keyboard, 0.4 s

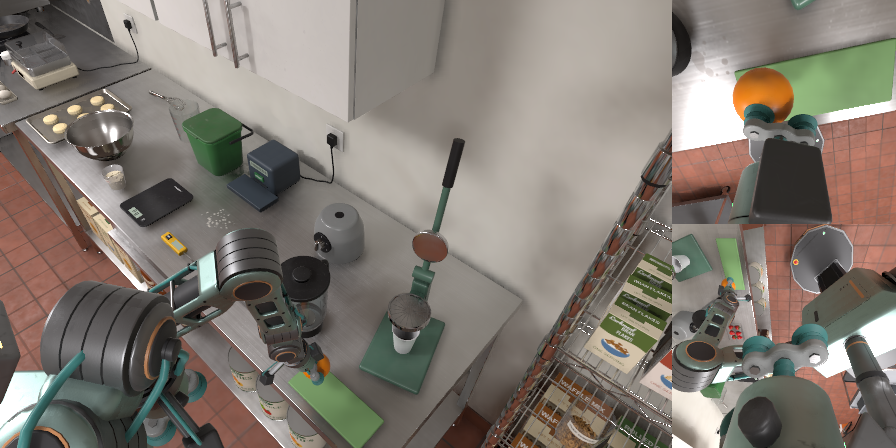R -166 477 205, -5 99 16, -49 12 -86, 40. L -56 1082 558, 32 94 13, 35 1 -94, 0. Camera 1181, 0 71 70, 100 0 0

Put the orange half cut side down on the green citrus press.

L> d33 r84 w12
